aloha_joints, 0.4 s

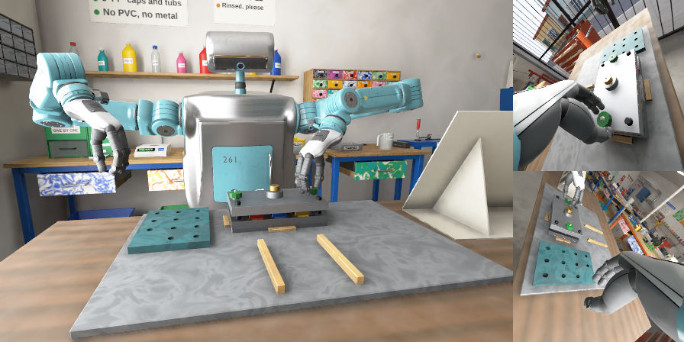R joints 141 85 -112 120 111 -68 -14, 429 -315 1035, 0 0 -100, 65 76 0, 34, tips 15 22 124, 23 71 125, 6 71 125. L joints 124 57 -108 133 83 -49 28, 423 129 970, 0 0 -100, -61 79 0, 38, tips 16 -20 124, 24 -73 126, 7 -73 125. Torso joints 232. Base. Camera 1033 -118 1136, -96 18 -19, 18 98 0
[2.167, 0.996, -1.882, 2.323, 1.454, -0.852, 0.494, 0.39, 0.016, -0.020, 0.124, 0.024, -0.073, 0.126, 0.007, -0.073, 0.125, 2.464, 1.475, -1.948, 2.086, 1.942, -1.189, -0.252, 0.35, 0.015, 0.022, 0.124, 0.023, 0.071, 0.125, 0.006, 0.071, 0.125, 0.232, 0.000, 0.000, 0.000]

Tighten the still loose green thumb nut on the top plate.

[2.164, 0.996, -1.882, 2.323, 1.456, -0.849, 0.484, 0.28, 0.015, -0.024, 0.124, 0.024, -0.066, 0.126, 0.007, -0.068, 0.125, 2.464, 1.476, -1.948, 2.086, 1.941, -1.189, -0.252, 0.35, 0.015, 0.022, 0.124, 0.024, 0.072, 0.126, 0.006, 0.071, 0.125, 0.232, 0.000, 0.000, 0.000]
